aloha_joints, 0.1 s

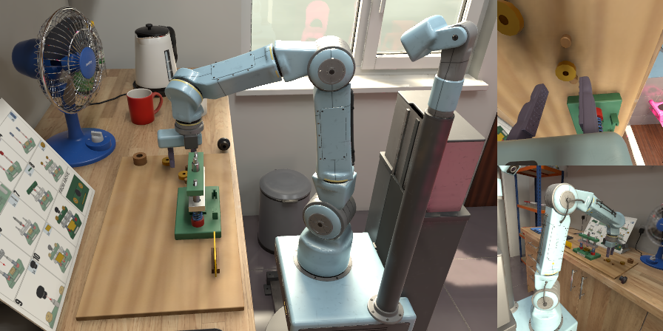R joints 36 1 27 109 -24 82 -129, 418 -62 64, 0 0 -100, -99 -11 0, 42. Torso joints 327. Base. Camera 358 889 664, -8 -84 -54, -100 8 1
[0.625, 0.018, 0.463, 1.910, -0.423, 1.434, -2.252, 0.59, 0.327, 0.000, 0.000, 0.000]

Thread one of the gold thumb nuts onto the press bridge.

[0.621, 0.028, 0.464, 1.925, -0.417, 1.404, -2.234, 0.59, 0.327, 0.000, 0.000, 0.000]
